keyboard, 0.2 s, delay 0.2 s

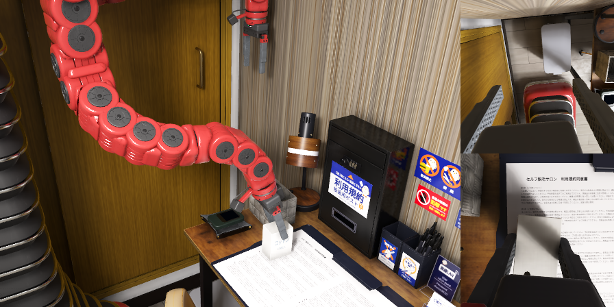R 133 728 973, 31 94 15, 44 0 -90, 45. L 81 425 1429, 0 100 0, 50 0 -87, 80. Camera 810, 0 46 89, 100 -1 0

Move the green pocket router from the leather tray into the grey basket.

R> z25
